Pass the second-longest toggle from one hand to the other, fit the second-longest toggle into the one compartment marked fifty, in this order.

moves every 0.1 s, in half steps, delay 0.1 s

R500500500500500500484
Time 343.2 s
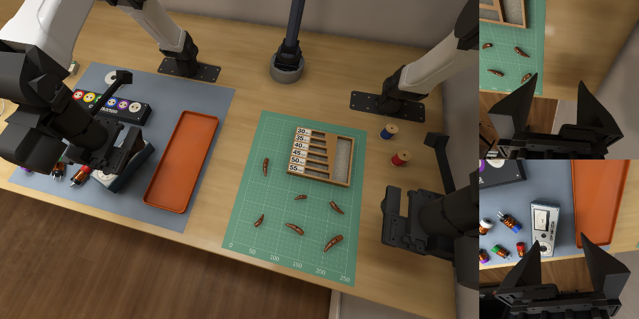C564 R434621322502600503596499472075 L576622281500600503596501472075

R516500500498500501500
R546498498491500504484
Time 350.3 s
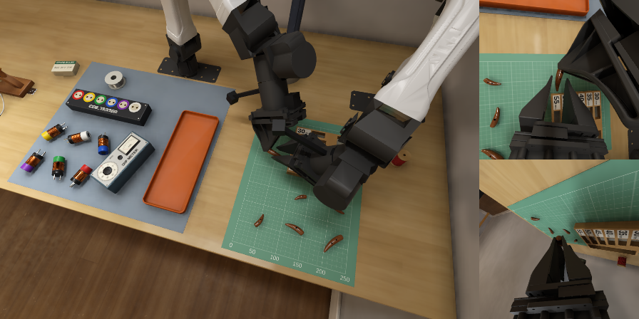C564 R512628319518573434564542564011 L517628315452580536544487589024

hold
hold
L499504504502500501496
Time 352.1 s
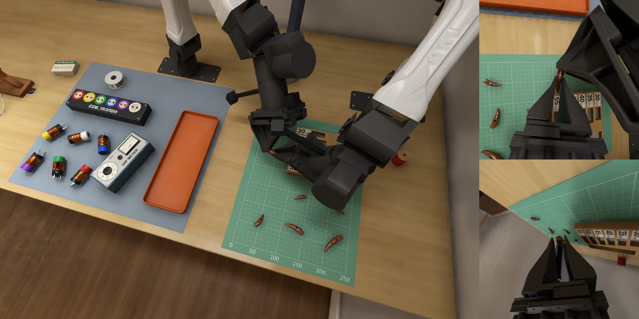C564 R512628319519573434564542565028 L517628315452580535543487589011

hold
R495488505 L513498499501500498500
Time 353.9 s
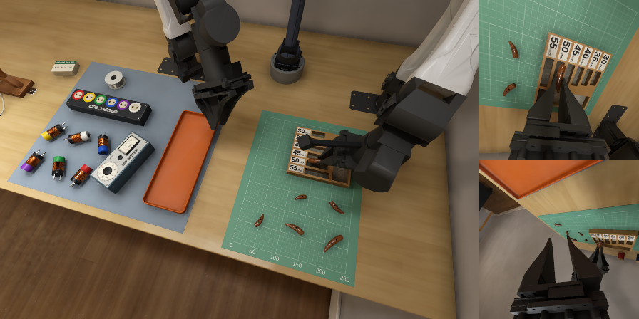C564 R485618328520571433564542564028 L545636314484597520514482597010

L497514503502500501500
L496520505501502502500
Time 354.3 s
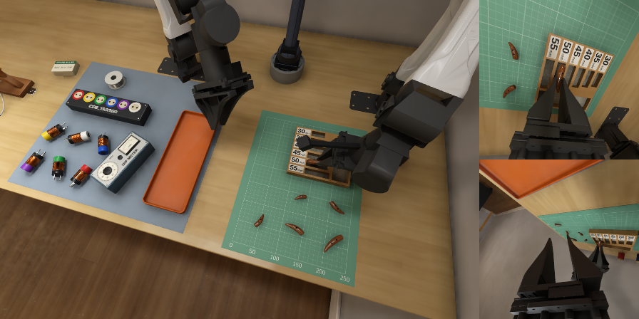C564 R485618328520571433564542564028 L544638314483596520515483597010

L498522506501502502500
L499518504
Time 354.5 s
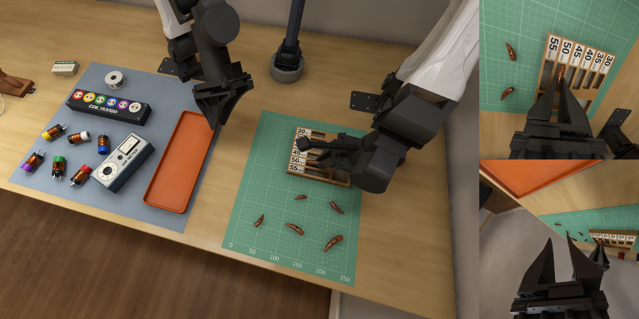C564 R485618328520571433564542564028 L544639314483596520515483597010

L498514506
L498510506
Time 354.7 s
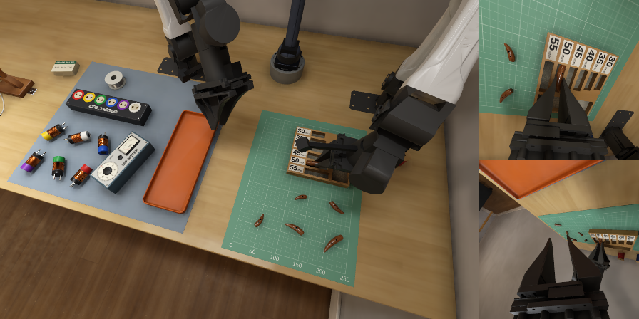C564 R485618328520571433564542564028 L544641314482596520515483597010

hold
hold
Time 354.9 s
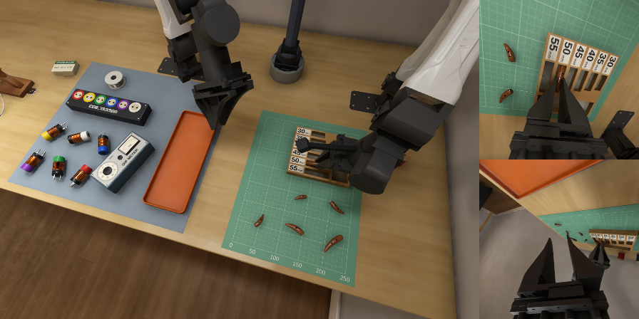C564 R485618328520571433564542564028 L544641314482596519515483597010

L502504501500502500500
L505504497498500499500
L505504497
L505502497498500499500
L505502497
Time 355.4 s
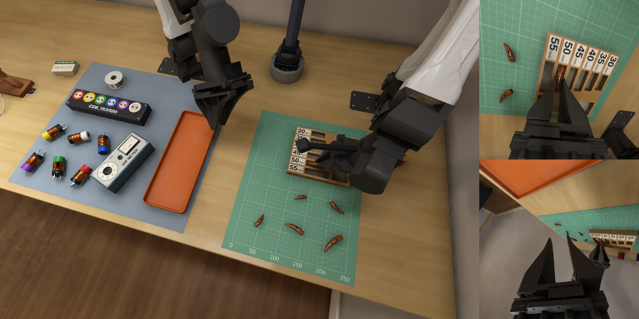C564 R485618328520571433564542564028 L544641314482597519515484597011

hold
hold
L504502499498500499506
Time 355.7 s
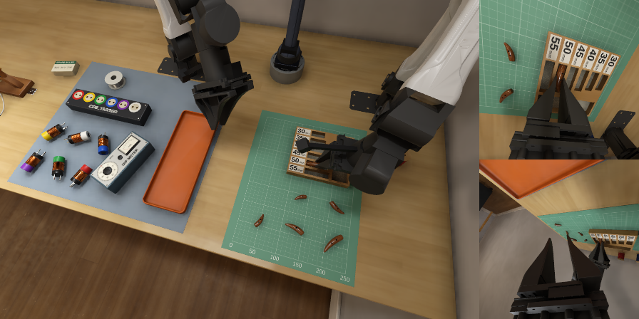C564 R485618328520571433564542564028 L545641313482597519515484598011

hold
hold
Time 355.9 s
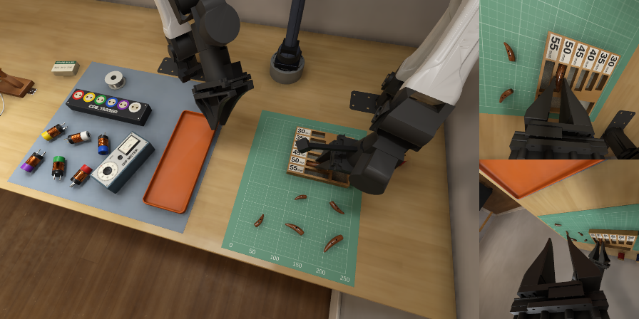C564 R485618328520571433564542564028 L545641313482597519515484598017

hold
L503488497
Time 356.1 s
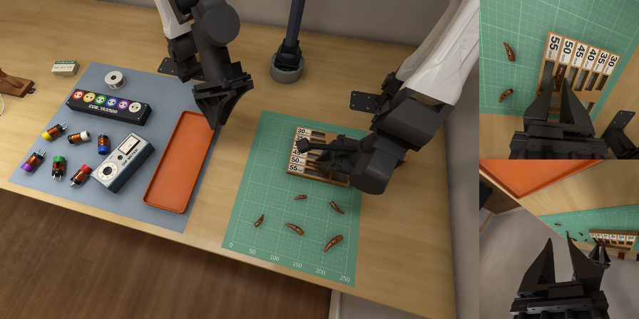C564 R485618328520571433564542564028 L545641313482597519515484598017

L504466495496502501500
L506440491493502502500
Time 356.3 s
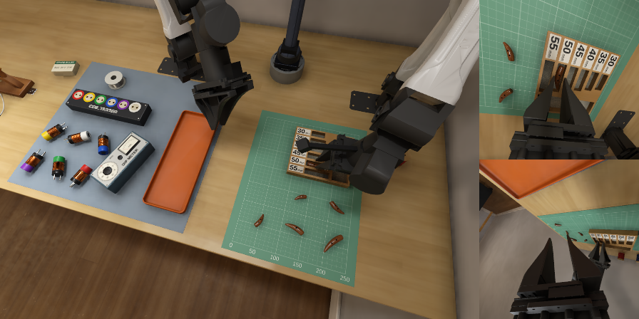C564 R485618328520571433564542564028 L545641314483597519515483597017

L512422485489504503500
L523420484487506503523
